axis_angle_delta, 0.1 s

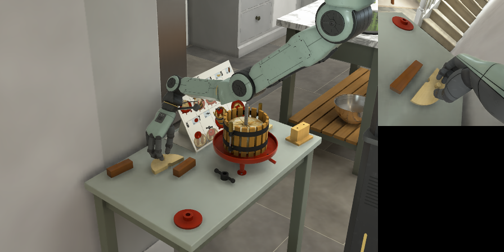R 681 77 48, -1 0 -100, 0 100 0, 28, tips 19 33 149, 31 80 150, 8 79 150, -13 48 80. Base. Camera -402 1254 1072, 55 -68 -49, -78 -62 -2

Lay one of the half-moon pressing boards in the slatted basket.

position: 0.0 0.0 -1.0; rotation: -0.16 -0.99 -0.07 0.2; gripper: 2.8; thumb: 0.0 0.0 0.0; index: 0.0 0.0 0.0; middle: 0.0 0.0 0.0; ring: 0.0 0.0 0.0
base: 0.0 0.0 0.0
